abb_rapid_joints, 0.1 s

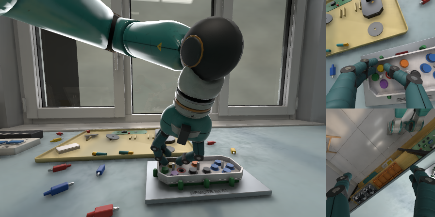R joints 137 102 -72 134 122 -99 -25, 346 -270 237, 0 0 -100, 0 100 0, 126, tips 0 -75 146, 12 74 147, -12 74 147. L joints 124 58 -100 138 -110 99 41, 414 194 39, 34 41 -85, 42 -87 -25, 14, tips 0 15 144, 12 -14 146, -12 -17 147. Torso joints 318. Base. Head 34 6. Camera 163 52 183, 82 56 -10, 56 -83 0
T_ROB_R: MoveAbsJ [136.8,102.1,-72.4,133.6,122.4,-99.4,-25.0], vmax, fine, tool0;
T_ROB_R: g_MoveTo 126.1;
T_ROB_R: Set_thumb [0.0,-74.9,145.6];
T_ROB_R: Set_index [11.5,73.6,146.7];
T_ROB_R: Set_middle [-11.5,73.6,146.7];
T_ROB_L: MoveAbsJ [124.1,57.9,-99.7,138.2,-110.1,98.7,40.7], vmax, fine, tool0;
T_ROB_L: g_MoveTo 13.8;
T_ROB_L: Set_thumb [0.0,15.1,144.4];
T_ROB_L: Set_index [11.5,-14.2,145.5];
T_ROB_L: Set_middle [-11.5,-17.3,147.0];
Set_torso [318.1];
Set_base [0.0,0.0,0.0];
Set_head [34.3,5.7];

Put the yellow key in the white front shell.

T_ROB_L: MoveAbsJ [124.6,58.6,-99.3,138.3,-109.3,98.6,40.0], vmax, fine, tool0;
T_ROB_L: g_MoveTo 20.0;
T_ROB_L: Set_thumb [0.0,21.6,146.3];
T_ROB_L: Set_index [11.5,-14.0,145.5];
T_ROB_L: Set_middle [-11.5,-17.4,147.0];
